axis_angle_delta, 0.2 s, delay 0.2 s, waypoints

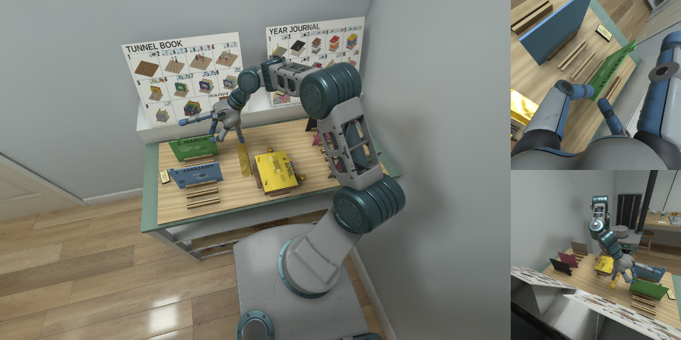R 556 219 142, -3 59 -81, 100 5 0, 16, tips 0 -18 157, 124 0 138, 0 18 157, -124 0 138. Base. Head -10 58. Camera 8 151 738, 52 -9 -85, -17 -99 0

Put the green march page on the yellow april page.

position: 0.0 0.0 0.1; gripper: 0.4; thumb: 0.0 0.7 0.0; index: -0.1 0.0 0.1; middle: 0.0 -0.8 0.0; ring: 0.0 0.0 0.0
base: 0.0 0.0 0.0
